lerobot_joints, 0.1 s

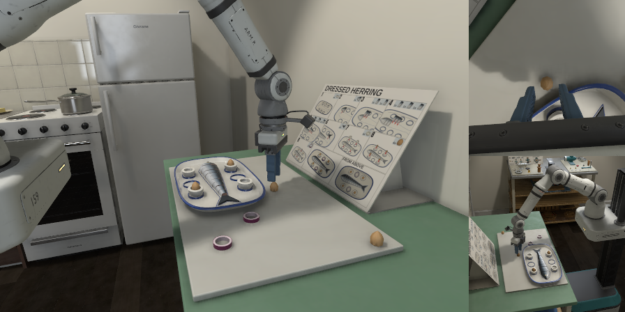R joints -13 55 89 0 36 53, 645 137 61, 1 1 -100, -64 -77 -1, 35. Torso joints 590. Camera 350 -506 327, 27 92 -29, 95 -29 -4
{"j1.pos": -13.1, "j2.pos": 54.8, "j3.pos": 88.9, "j4.pos": 0.5, "j5.pos": 35.7, "j6.pos": 52.8, "grip.pos": 32, "t1.pos": 589.8}

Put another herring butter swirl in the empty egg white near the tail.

{"j1.pos": -13.1, "j2.pos": 55.7, "j3.pos": 88.5, "j4.pos": 0.4, "j5.pos": 35.2, "j6.pos": 52.8, "grip.pos": 32, "t1.pos": 589.7}
